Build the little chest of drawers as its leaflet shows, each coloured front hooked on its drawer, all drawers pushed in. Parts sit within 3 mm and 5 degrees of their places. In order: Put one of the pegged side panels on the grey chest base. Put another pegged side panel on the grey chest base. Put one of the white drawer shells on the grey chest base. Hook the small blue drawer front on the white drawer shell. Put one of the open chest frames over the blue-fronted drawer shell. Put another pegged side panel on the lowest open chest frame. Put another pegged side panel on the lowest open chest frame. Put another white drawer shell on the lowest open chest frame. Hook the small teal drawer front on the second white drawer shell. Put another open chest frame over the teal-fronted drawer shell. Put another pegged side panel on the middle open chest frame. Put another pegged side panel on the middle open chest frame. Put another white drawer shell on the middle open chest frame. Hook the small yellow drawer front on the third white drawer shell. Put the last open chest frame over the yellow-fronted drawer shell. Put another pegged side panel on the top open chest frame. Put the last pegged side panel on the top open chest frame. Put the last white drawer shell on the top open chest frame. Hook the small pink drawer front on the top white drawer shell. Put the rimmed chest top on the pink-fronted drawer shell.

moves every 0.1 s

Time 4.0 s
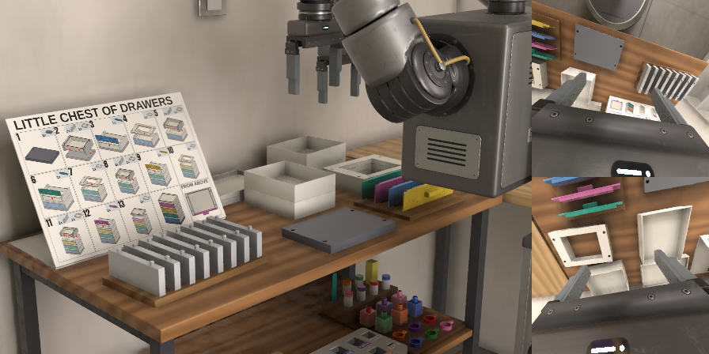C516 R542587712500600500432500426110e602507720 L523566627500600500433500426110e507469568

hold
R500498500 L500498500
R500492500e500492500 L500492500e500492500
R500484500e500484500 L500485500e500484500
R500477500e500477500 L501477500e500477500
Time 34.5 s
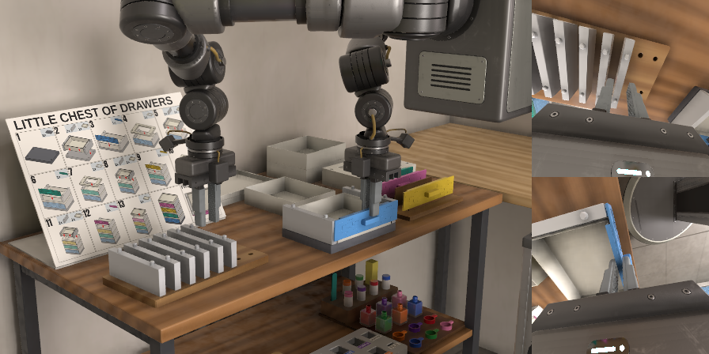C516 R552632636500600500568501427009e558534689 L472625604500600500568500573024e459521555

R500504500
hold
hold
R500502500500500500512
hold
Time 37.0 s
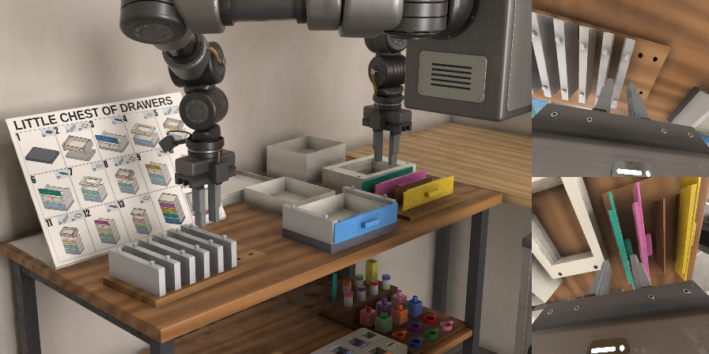C516 R571625713500600500568500426033e615520736 L472625604500600500568500574024e459521555

R513510550
R510511539
R507512527
R503508514
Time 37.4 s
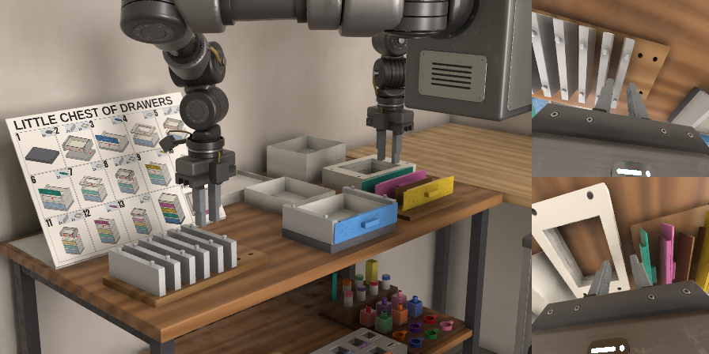C516 R575629729500600500568500427033e623523738 L472625604500600500568500574024e459521555

hold
hold
hold
hold
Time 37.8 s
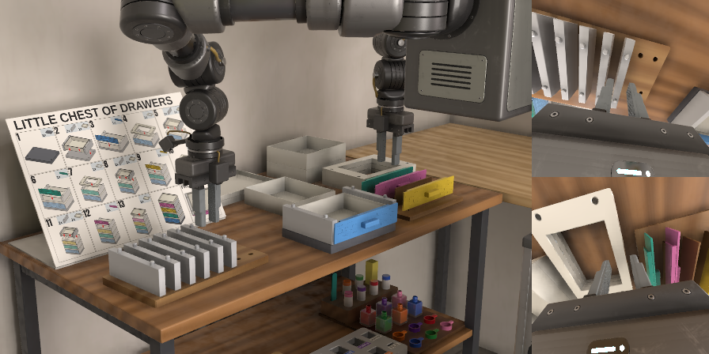C516 R575630730500600500568500426033e623523738 L472625604500600500568500574024e459521555

R500505500500501500500
R500510500
R500515499
R499516500
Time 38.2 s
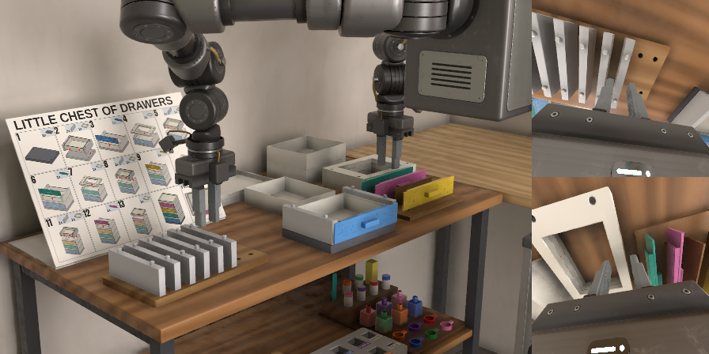C516 R575633730500600500567500426033e623526738 L472625604500600500568500574024e459521555

R500514500
R500510500
R500505500
hold
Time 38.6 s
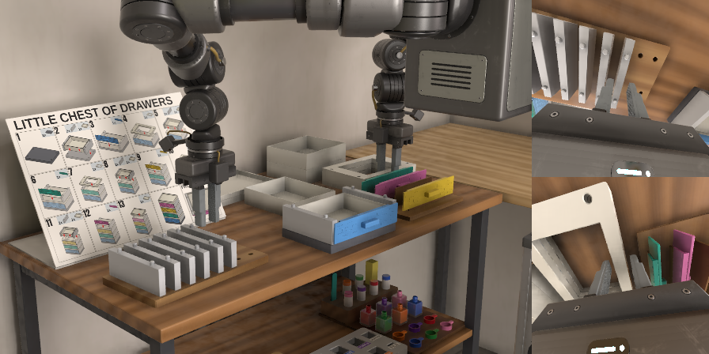C516 R575638730500600500567500426033e622529737 L472625604500600500568500574024e459521555

R500500500
hold
hold
R500500499500500500467
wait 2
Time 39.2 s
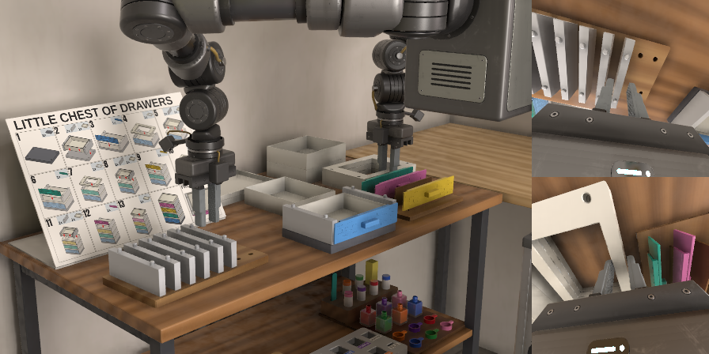C516 R575638730500600500567500426020e622529737 L472625604500600500568500574024e459521555

hold
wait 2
R500493500
R500482499
R498471493e502479502
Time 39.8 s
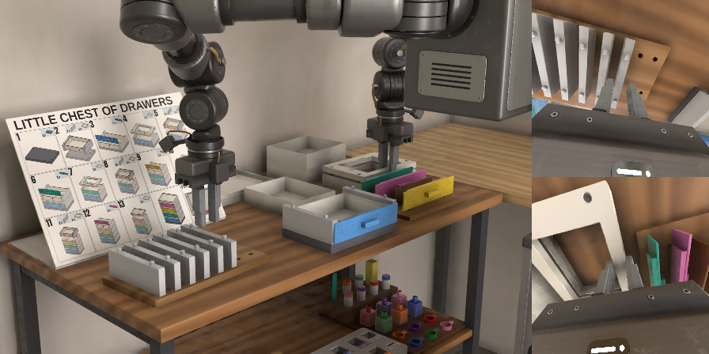C516 R575635730499600500567500426019e622527738 L472625604500600500568500574024e459521555

R495466481
R490469467
R486479455
R485488448
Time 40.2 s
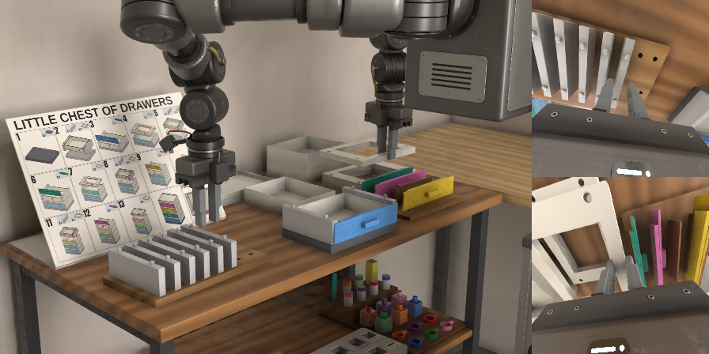C516 R572624719499600500567501426019e619520737 L472625604500600500568500574024e459521555

R484492446e463497490
R484493444e459497487
R484494445e457500484
R484496444
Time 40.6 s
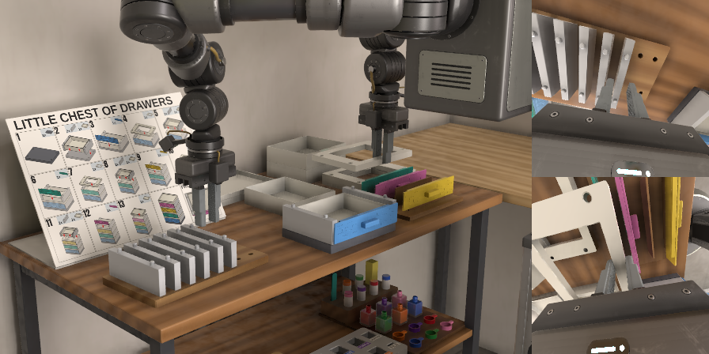C516 R566621698500600500567500426019e604520732 L472625604500600500568500574024e459521555

R483498444
R484499444 L500499500
R483500444
R484500445
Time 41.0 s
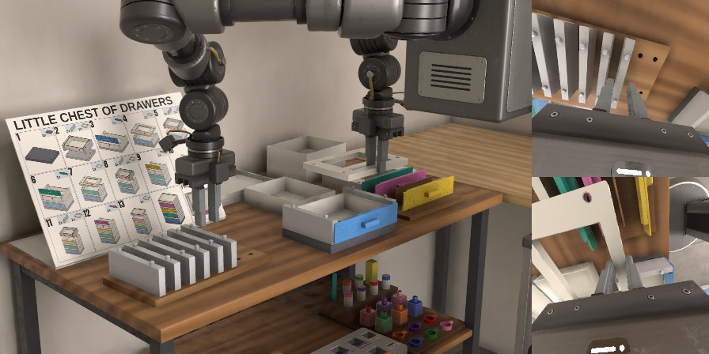C516 R559621676500600500567500426019e586523722 L472625604500600500568500574024e459521555

R484500445e454506461
R484500444e455504458
R483499445e458503455
R485501447
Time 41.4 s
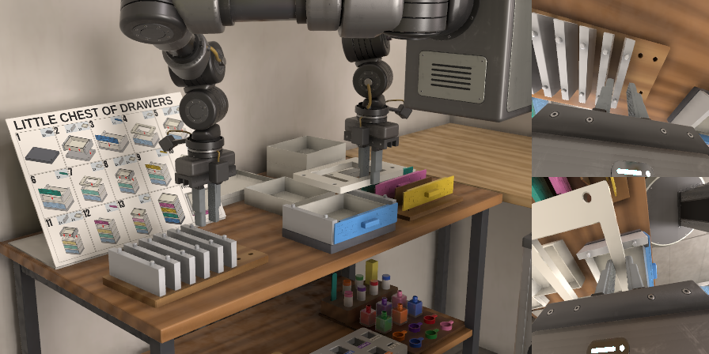C516 R553621654500600500567500426019e569525706 L472625604500600500568500574024e459521555

R486502451
R489506459
R491509470
R495509482
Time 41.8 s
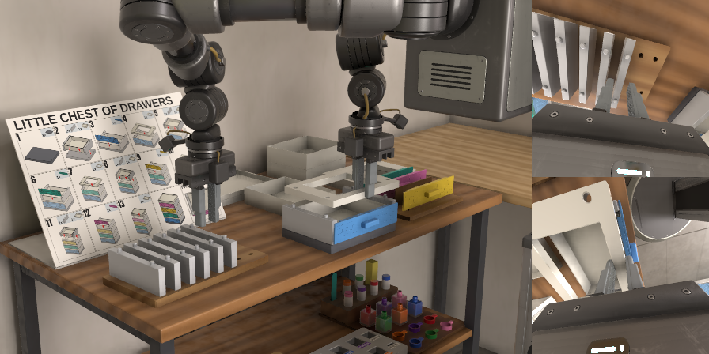C516 R549623637500600500567500426019e559528691 L472625604500600500568500574024e459521555

R498506493
hold
R500500500
R500499500500501500500
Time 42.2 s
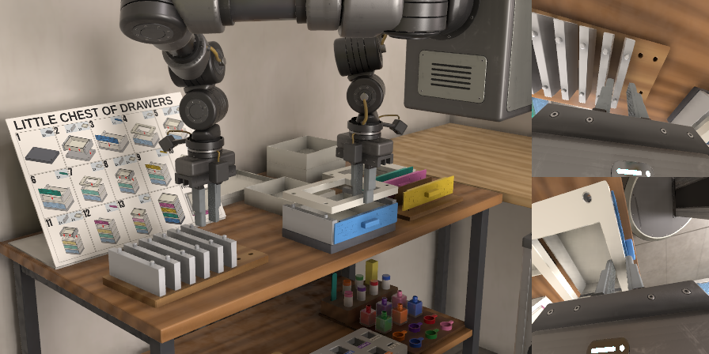C516 R548624636500600500567500426019e558530689 L472625604500600500568500574024e459521555

hold
hold
R500503501500498500500 L500507500
R500506501500497500500 L501514500
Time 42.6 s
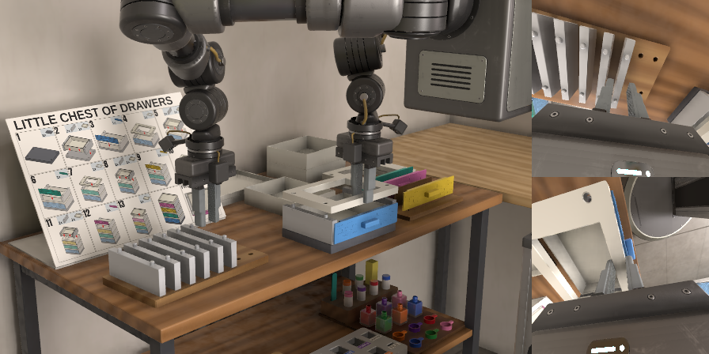C516 R548624636500600500567500426019e558530689 L472625604500600500568500574024e459521555

R501507501 L501520500
R501506500 L500521500
R500505500 L500519499
R500505500 L501514500
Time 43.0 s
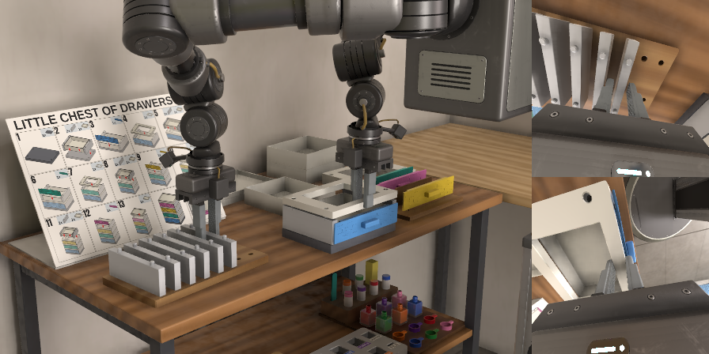C516 R548627636500600500568500427019e558532689 L472633604500600500568500574024e459527557

R500504500 L500507500
hold
L500500500
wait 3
R500501500500500500514 L501500500500500500476
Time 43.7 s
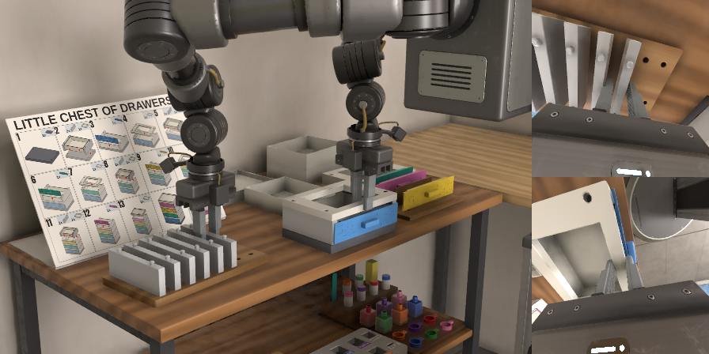C516 R548628636500600500568500427019e558533689 L472635604500600500568500574024e459528557

hold
hold
hold
R501498500 L500498501
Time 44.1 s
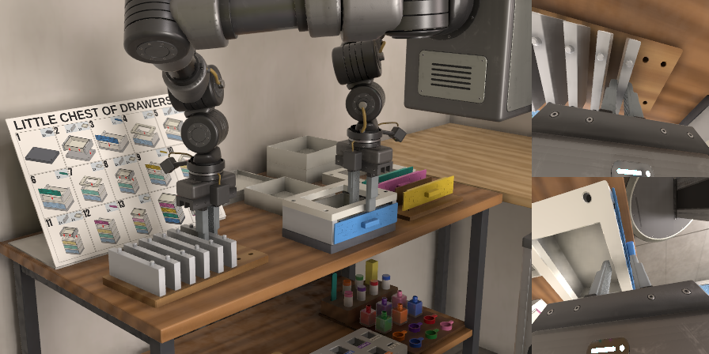C516 R548628636500600500568500427033e558533689 L472635604500600500568500574013e459528557

R501488501 L502488502
R502478506500500500488 L507477504
R507477520 L518471512500501500500e500480512
R514483536e519480533 L530472521
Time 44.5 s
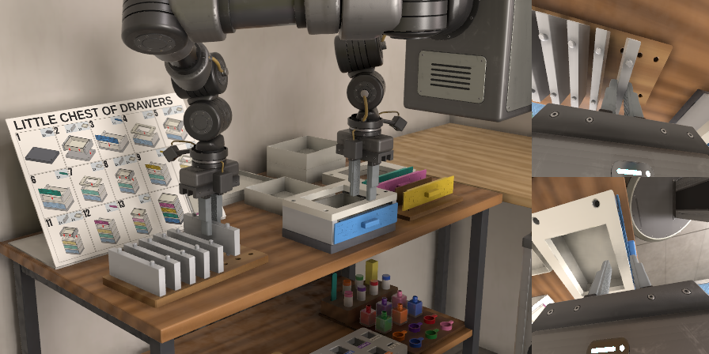C516 R549622638500600500568500427033e560528693 L475629605500600501568499574013e459524558

R518491549 L540475529
R519496554 L544477532499501500500
R520500555 L546479532
R520500554500499499500 L545480531
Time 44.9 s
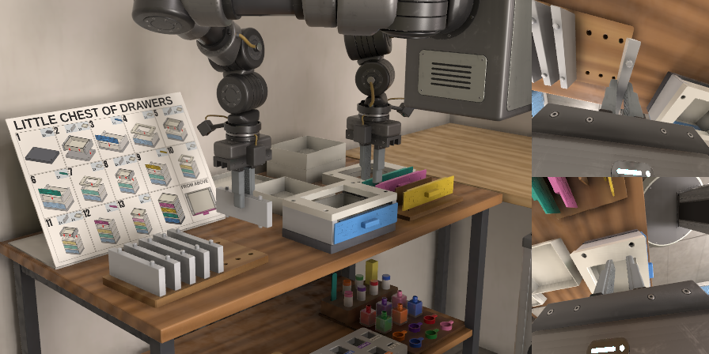C516 R556620658500600500568500427021e572524710 L491619617500600500569500573013e462519574

R519501554 L545480530
R519503554e546493536 L545480531500501500500
R520505555 L547485533
R520505555 L548491533500501500500e530494552
